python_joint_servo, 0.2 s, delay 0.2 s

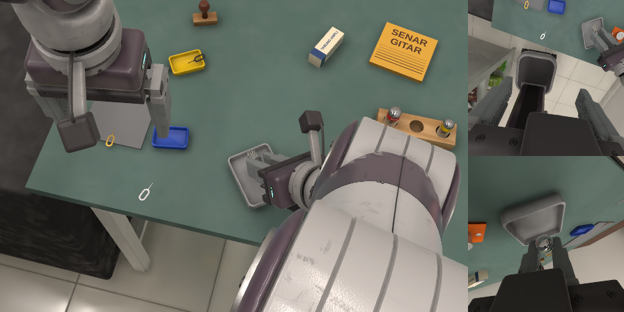R joints 22 56 64 46 -81 -42 -142, 496 -207 52, 50 51 -70, -52 82 23, 21. L joints -33 34 1 102 0 43 33, 412 -43 331, 0 0 -100, 0 -100 0, 94. Torso joints 862. Camera 149 -190 821, 42 3 -91, 8 -100 0
right.servo_j([0.382, 0.973, 1.119, 0.811, -1.420, -0.725, -2.481])
right.gripper.move(0.021)
left.servo_j([-0.583, 0.590, 0.021, 1.772, 0.000, 0.757, 0.582])
left.gripper.move(0.094)
torso.move(0.862)

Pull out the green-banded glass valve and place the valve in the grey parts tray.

right.servo_j([0.381, 1.003, 1.152, 0.715, -1.494, -0.730, -2.750])
right.gripper.move(0.000)
